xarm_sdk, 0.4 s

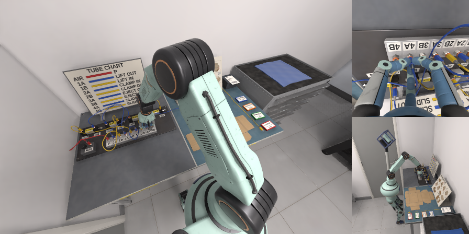R 491 220 67, 9 16 -98, 48 86 18, 4, tips 0 -8 144, 9 7 145, -9 7 146. Base. Head -20 53. Camera 36 183 710, 57 -21 -80, -34 -94 0
arm.set_servo_cartesian([491.2, 219.5, 66.8, 169.4, 0.3, 150.8])
arm.set_gripper_position(26)
arm.move_thumb(0.0, -7.6, 144.4)
arm.move_index(9.3, 6.8, 145.4)
arm.move_middle(-9.2, 6.9, 146.3)
base.move(0.0, 0.0, 0.0)
head.move(-20.1, 53.1)

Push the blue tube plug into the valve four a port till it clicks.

arm.set_servo_cartesian([491.4, 220.6, 68.8, 170.0, -0.1, 150.8])
arm.set_gripper_position(246)
arm.move_thumb(0.0, 20.8, 122.9)
arm.move_index(-26.7, -15.3, 110.0)
arm.move_middle(29.7, -16.7, 107.5)
